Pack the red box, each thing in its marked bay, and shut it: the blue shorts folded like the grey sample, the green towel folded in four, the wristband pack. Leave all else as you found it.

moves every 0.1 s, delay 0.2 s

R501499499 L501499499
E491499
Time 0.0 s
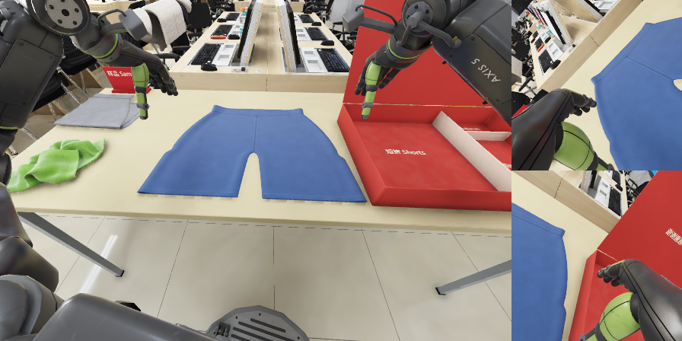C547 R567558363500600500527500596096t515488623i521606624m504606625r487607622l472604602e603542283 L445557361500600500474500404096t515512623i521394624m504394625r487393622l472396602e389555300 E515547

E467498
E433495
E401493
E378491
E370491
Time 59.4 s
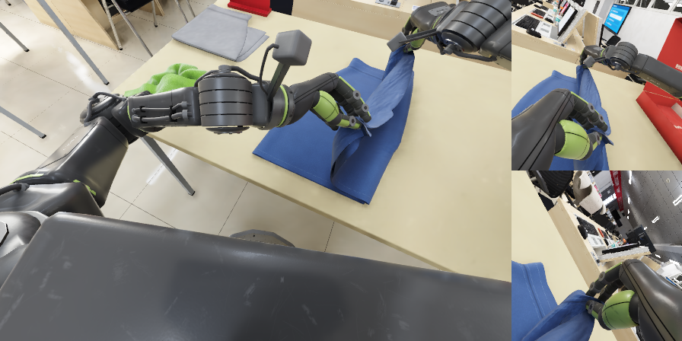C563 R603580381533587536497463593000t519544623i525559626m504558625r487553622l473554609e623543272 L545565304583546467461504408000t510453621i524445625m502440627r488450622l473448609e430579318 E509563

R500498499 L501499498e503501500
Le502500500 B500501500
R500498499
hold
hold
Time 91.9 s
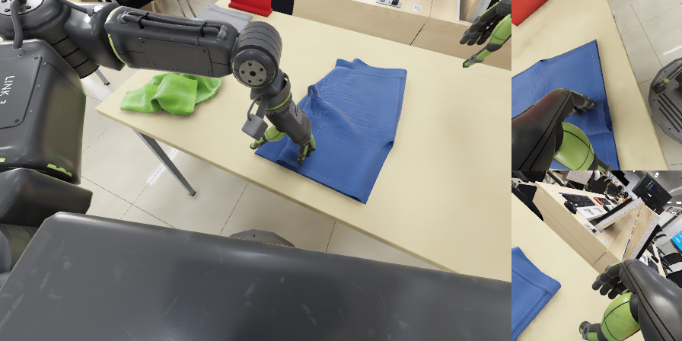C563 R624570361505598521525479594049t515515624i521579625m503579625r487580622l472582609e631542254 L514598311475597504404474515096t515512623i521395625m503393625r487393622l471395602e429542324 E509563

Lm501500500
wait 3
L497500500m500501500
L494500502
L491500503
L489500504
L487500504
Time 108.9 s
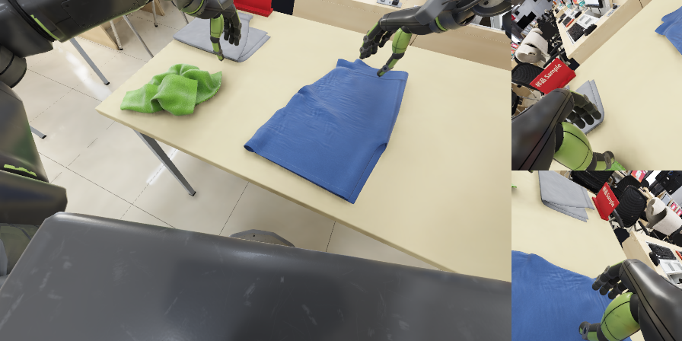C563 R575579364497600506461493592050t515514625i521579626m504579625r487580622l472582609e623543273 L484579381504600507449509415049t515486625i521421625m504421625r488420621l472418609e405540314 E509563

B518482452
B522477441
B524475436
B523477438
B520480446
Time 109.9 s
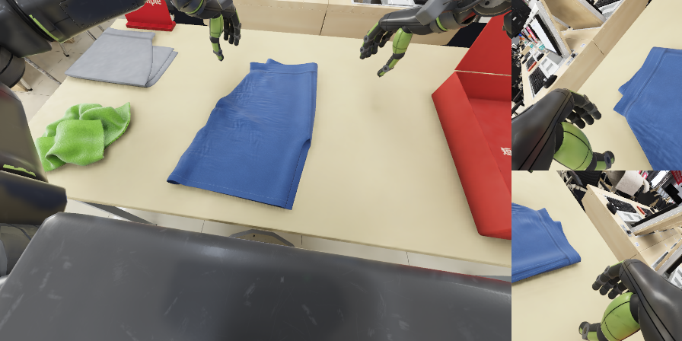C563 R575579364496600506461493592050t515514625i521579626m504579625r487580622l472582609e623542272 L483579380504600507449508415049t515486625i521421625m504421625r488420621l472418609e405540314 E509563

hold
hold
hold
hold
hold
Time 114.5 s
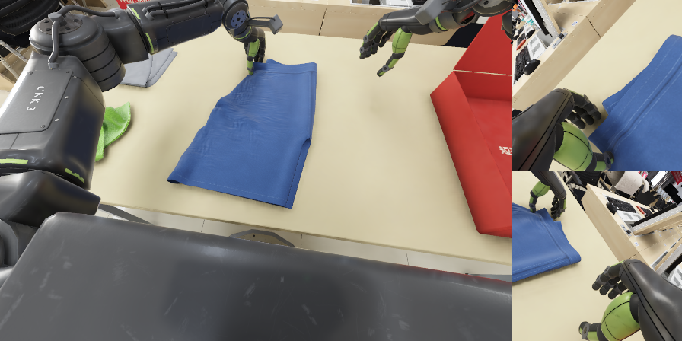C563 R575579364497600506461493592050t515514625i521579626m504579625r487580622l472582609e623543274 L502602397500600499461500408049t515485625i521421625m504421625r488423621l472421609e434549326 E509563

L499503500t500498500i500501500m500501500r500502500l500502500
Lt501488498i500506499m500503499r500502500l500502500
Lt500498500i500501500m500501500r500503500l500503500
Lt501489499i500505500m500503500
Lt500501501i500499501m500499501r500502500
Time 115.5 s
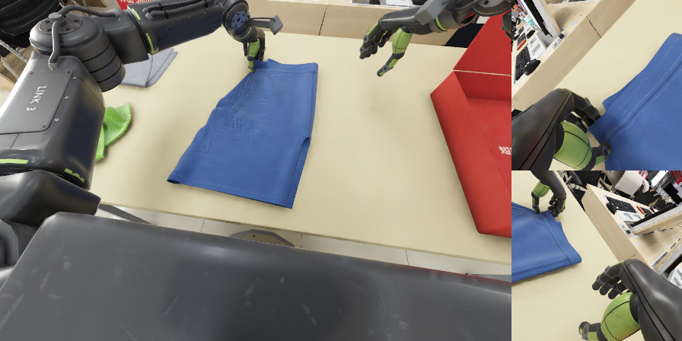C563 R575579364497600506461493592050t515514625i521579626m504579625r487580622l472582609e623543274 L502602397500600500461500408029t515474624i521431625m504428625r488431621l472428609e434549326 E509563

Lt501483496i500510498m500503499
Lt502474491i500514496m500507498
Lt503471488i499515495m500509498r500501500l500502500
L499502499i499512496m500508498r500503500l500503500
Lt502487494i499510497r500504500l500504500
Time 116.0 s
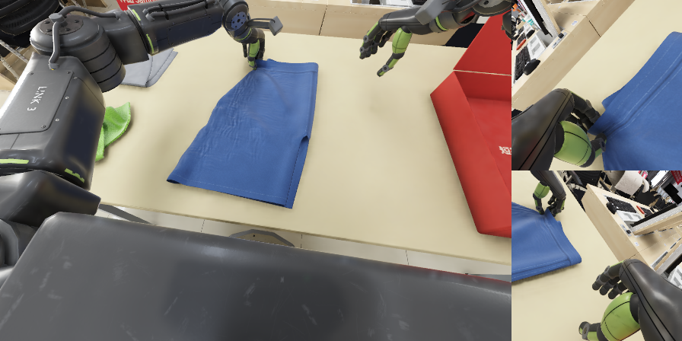C563 R575579364497600506461493592050t515514625i521579626m504579625r487580622l472582609e623543274 L502603397500600500461500408004t516456619i521441623m504434623r488434621l472432609e434550326 E509563

L499502499t502491497i500509498m500502500r500504500l501504500
Lt501495499i500507499m500500501r500503500l501504500
L499503499t501500501i500504499m500499501r500503500
L499504499t500499501i500505499m500500501r500503500l500502500
Lt500500501l500502500
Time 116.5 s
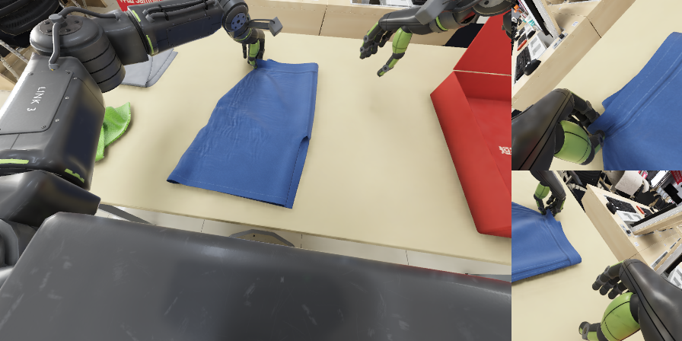C563 R575578364497600507461493592050t515514625i521579626m504579625r487580622l472582609e623543274 L502603398500600500461500408001t516455620i521441624m504438623r488439621l473438609e433550326 E509563

Lt501493498i500507499m500502500
Lt502486494i499511497m500504499r500501500
L499504498t503478489i499516494m501507498r500501500l500501500
Lt504475487i499517493m501507497r500502500l500502500
Lt504475486i499518492m500507497
Lt504475486r500502500l500502500
L498504499t504475486i500519492
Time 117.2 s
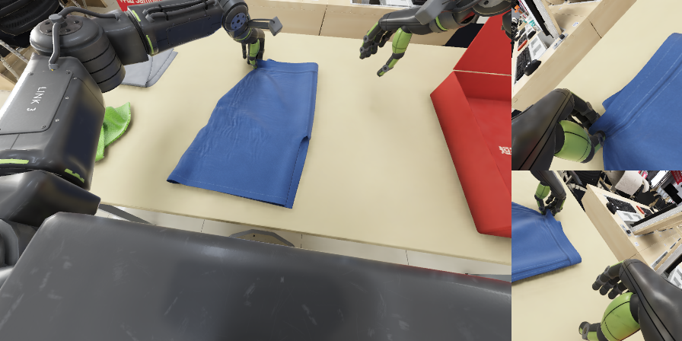C563 R575579364497600506461493592050t515514625i521579626m504579625r487580622l472582609e623543274 L502603398501600500461501408000t516455621i521442625m504441624r488443621l473441609e433550326 E509563

hold
Lt504475486m501507497r500501500l500501500
hold
L500503497
Lt503476487i494518493
hold
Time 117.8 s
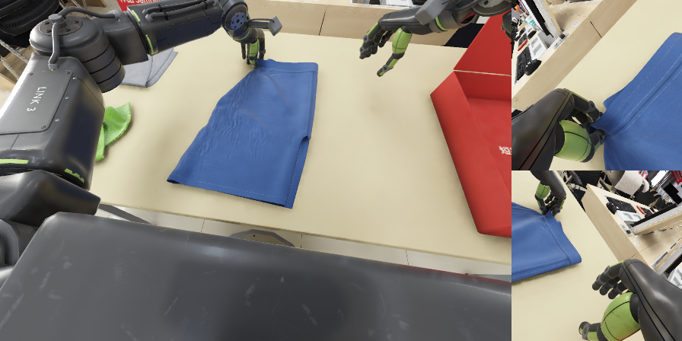C563 R575579364497600506461493592050t515514625i521579626m504579625r487580622l472582609e623543274 L502603398501600500461501408000t516454620i526443624m504441623r488445621l473443609e433550326 E509563

Lm501508497r500501500
Lt506475486i499520491l500501500
Lm501509497
L498504499
Li495519492r500501500
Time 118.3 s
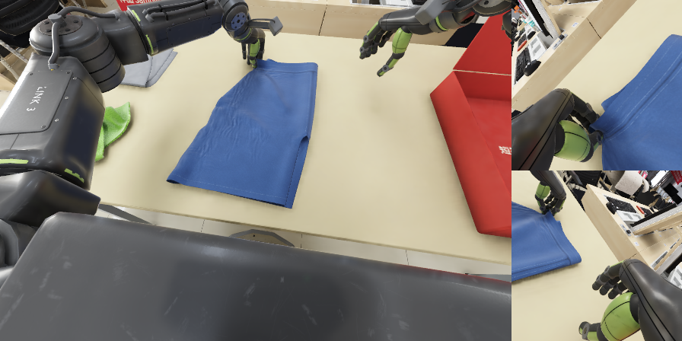C563 R575579364497600506461493592050t515514625i521579626m504579625r487580622l472582609e622543274 L502603397501600500461501408000t513454620i520443625m504440624r488446621l473444609e433550326 E509563

Lm501510496l500501500
L500499499500500500500i492516493
L500498499t504476486m501511496r500501500
L501497498501499500500i492516493
L502493497i497519491
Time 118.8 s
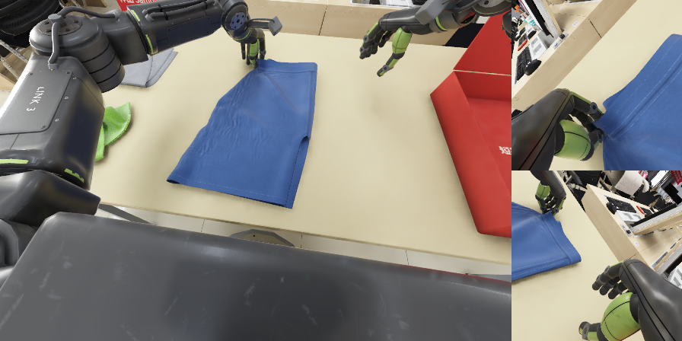C563 R575579364497600506461493592050t515514625i521579626m504579625r487580622l472582609e623543274 L502603398501600500461501408000t514451620i527447625m504440625r488447621l472445609e433550326 E509563

L503488498502499500500
L506485499503498499500m501513494l500501500
L509486498503498499500t509477487i495516492
L512487498501498500500i494513493r500501500
L514489498500498500500i494512494m500514494
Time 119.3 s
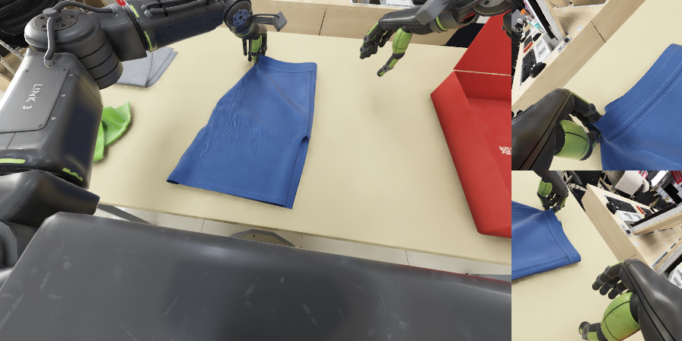C563 R575579364497600506461493592050t515514625i521579626m504579625r487580622l472582609e623543273 L504599397501600503464503407000t510450619i525450624m504438626r488448621l472446609e434548325 E509563

L516490498500498500500i494509495
L517493498i494509496
L517496498500499499500t509480489i495510495l500501500
L515500497i497513494
L511506498500499500500
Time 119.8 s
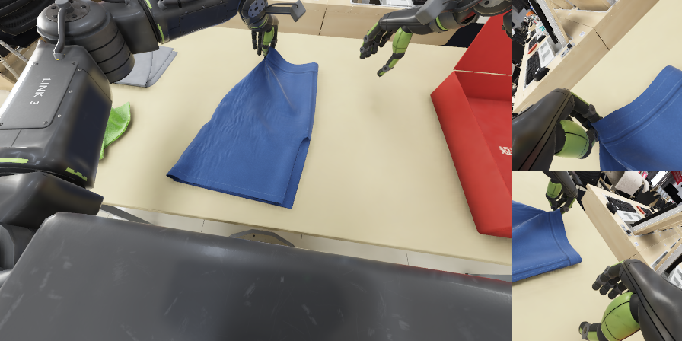C563 R575579364497600506461493592050t515514625i521579626m504579625r487580622l472582609e623543273 L512594396501600504467504406000t508447618i522451623m502437627r488449621l472446609e440545326 E509563

L507511498499499501500i499515492
L500512499498500501500i498509495m502517493r500501500
L495510500497500501500
L492507501e500501501
L493504500498500500500t514482490
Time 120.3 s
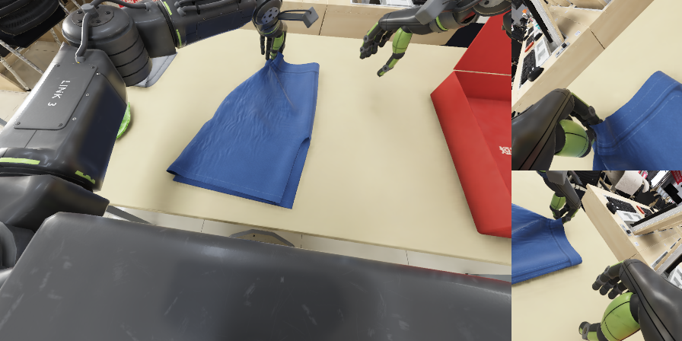C563 R575579364497600506461493592050t515514625i521579626m504579625r487580622l472582609e623543273 L518597396500600503468503405000t508445617i522457621m503436627r488449621l472447609e446548327 E509563

L495501500
hold
hold
hold
hold
hold
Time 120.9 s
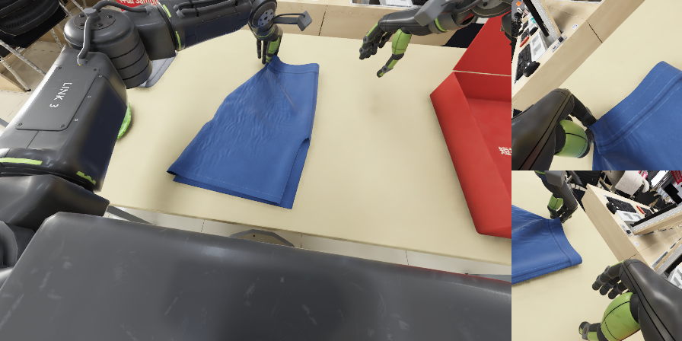C563 R575579364497600506461493592050t515514625i521579626m504579625r487580622l472582609e623543273 L515600396500600499468499405000t503445617i518454622m503436628r488450621l472447609e446548327 E509563

L498499499
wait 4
R497499498499500501500
R494500497499501504500
R491500496498502507500
R488501494496502510500 Lm501517492
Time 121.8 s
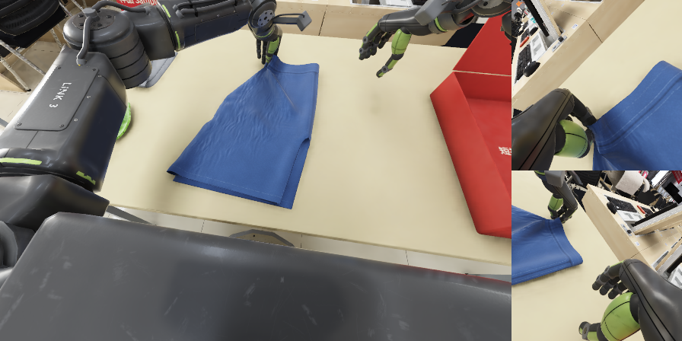C563 R574579364495600506462493592050t515514625i521579626m504579625r487580622l472582609e623543273 L515600396499600499468499405000t504445617i518455622m503436628r488450621l472447609e445548327 E509563

R484500493495502513500
R481500491494503516500
R479498490493504518500
R478496489491505521500 Li501510495
R477494488489506524500
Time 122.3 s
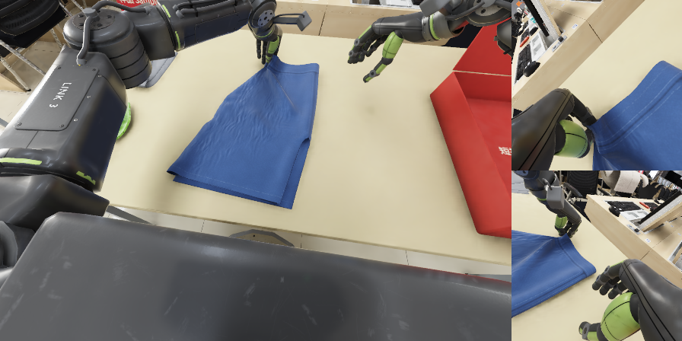C563 R565580360472596498468493594050t515514625i521579626m504579625r487580622l472582609e623546273 L515600396499600499468499405000t503445617i518455622m503436628r488450621l472447609e445548327 E509563

R477492487487507526500
R477488488485508528500
R478484488483508530500
R480480489482509531500
R484477490480509533500
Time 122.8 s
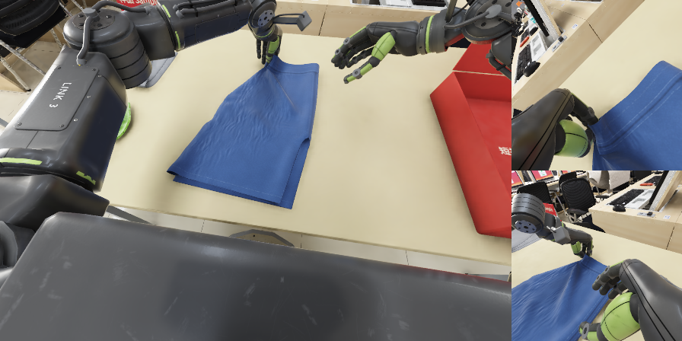C563 R553576354434574486480501598050t515514625i521579626m504579625r487580622l472582609e625552270 L515600396499600499468499405000t505444617i520458620m504436628r488450621l472447609e445548327 E509563

R488475492477509535500
R494473495474509536500
R500471498473509537500
R507471501471509538500
R513473504469509539500
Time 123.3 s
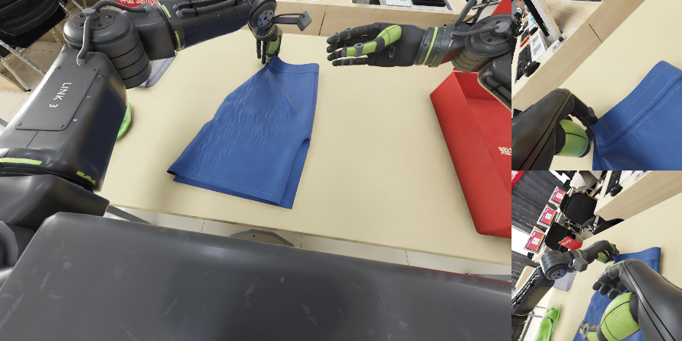C563 R545559350401505484487536593050t515514625i521579626m504579625r487580622l472582609e626559266 L515600396499600499468499405000t505444617i521458620m504436628r488450621l472447609e445548327 E509563

R520476507467508540500
R525481509466507541500e504510486
R530487511465506542500
R534494512464505542500
R537500512464504543500
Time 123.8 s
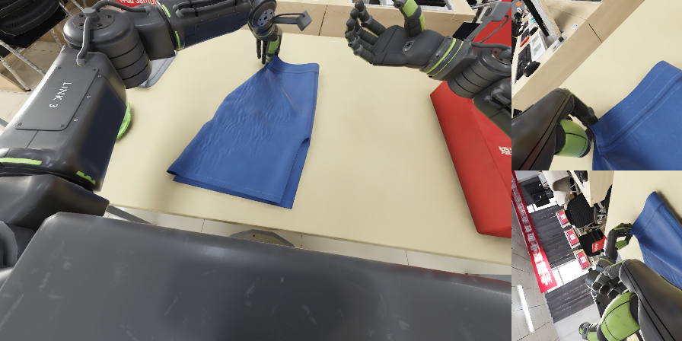C563 R556544355426435519459565564050t515514625i521579626m504579625r487580622l472582609e628565259 L515600396499600499468499405000t505444617i521458620m504436628r488450621l472447609e445548327 E509563

R538507512464503543500
R537515511465502543500
R535521509465502544500
R533527508464502544500
R529532507464501545500
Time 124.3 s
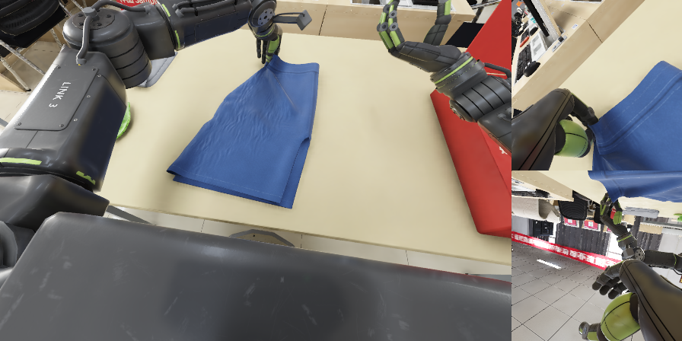C563 R579548364489432572414543528050t515514625i521579626m504579625r487580622l472582609e629571251 L515600396500600499468499405000t505444617i521458620m504436628r488450621l472447609e445548327 E509563

R523537507464502545500e501502492
R517542508462502545500e500502498 L499499499
R508545511459502544500
R498542515459503540500e494505518
R489533517462503532500e491505526
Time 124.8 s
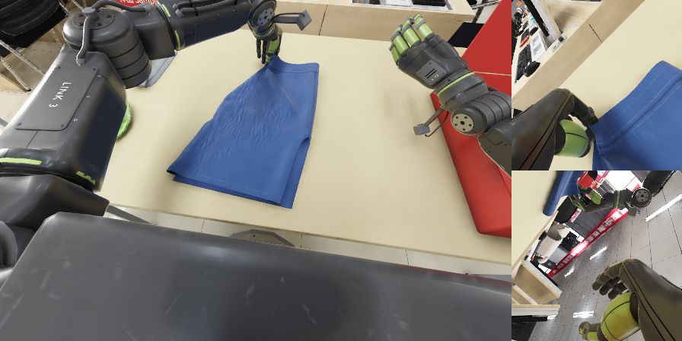C563 R594569369523494597404484522050t515514625i521579626m504579625r487580622l472582609e630573245 L515600396499600500468499405000t505444617i521458620m504436628r488450621l472447609e445548327 E509563

R481524516467501524500e490500532
R478514514470500518500e490493534
R476507510473500513500e490489533
R477501506475500509500e489487532
R478497503477500507500e489484530
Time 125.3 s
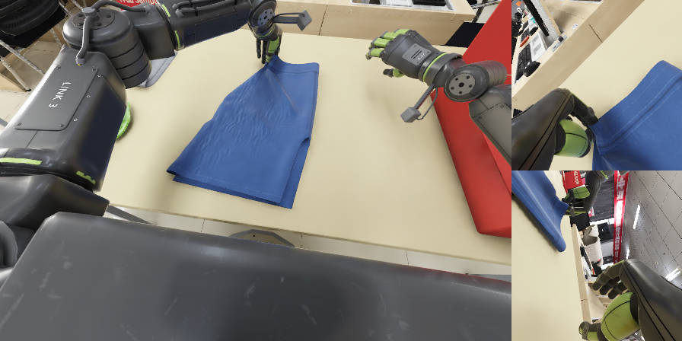C563 R586589377508570571425458550050t515514625i521579626m504579625r487580622l472582609e626573259 L515600396499600499468499405000t505444617i521458620m504436628r488450621l472447609e445548327 E509563

R479494501478500506500e488482529
R481491498479501504500e488481526
R483489496481501503500e489481522
R485487494483501502500e489482520
R487487493485502500500e490482517
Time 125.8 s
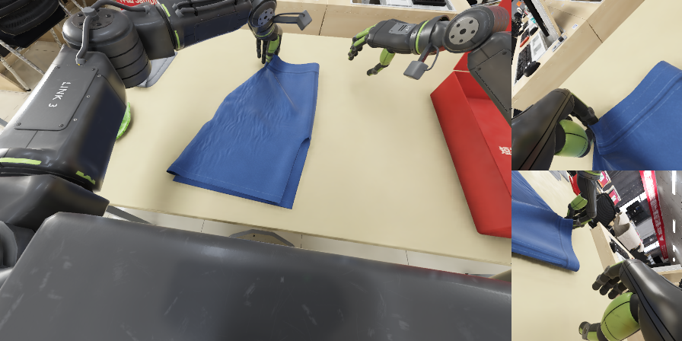C563 R576589377499592539430472565050t515514625i521579626m504579625r487580622l472582609e620564275 L515600396499600499468499405000t505444617i521458620m504436628r488450621l472447609e445548327 E509563

R489486493487502499500e490481516
R491487493488502499500e491484512
R493487493490502500500e492485511
R494489494491501499500
R495490495493501499500
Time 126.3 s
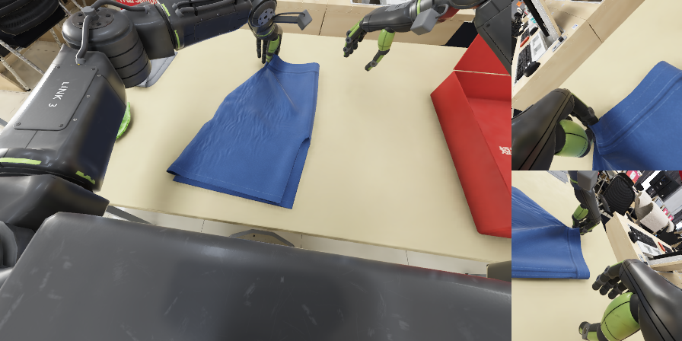C563 R569582372499599511433491573050t515514625i521579626m504579625r487580622l472582609e615554283 L515600396499600500468499405000t505444617i521458620m504436628r488450621l472447609e445548327 E509563

R496492495495501499500
R497494496497501499500
hold
hold
R499499499500500500500
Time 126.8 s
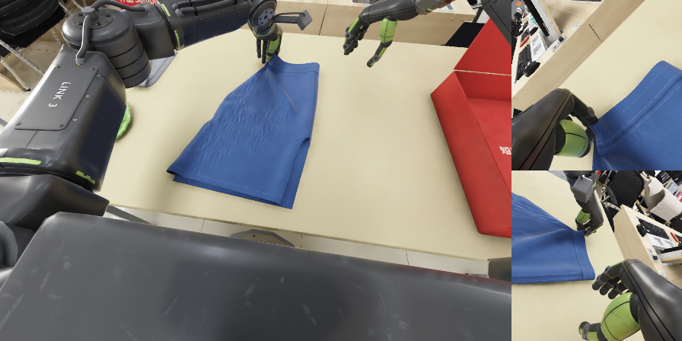C563 R567578370500600500434500575050t515514625i521579626m504579625r487580622l472582609e613549286 L515600396499600499468499405000t505444617i521458620m504436628r488450621l472447609e445548327 E509563

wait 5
R499498499
hold
hold
hold
R493501502500499500500t500502500i500499500r500498500l500498500 L499499499500501500500
R487503506500498500500t500509499i500496500m500498500r500494500l500494500
R480507511500497500500t500505500i500495500m500495500r500495500l500496500 L498500499500502500500
R476509514500496500500t500505500i500494500r500495500l500496500 L498500498501503499500
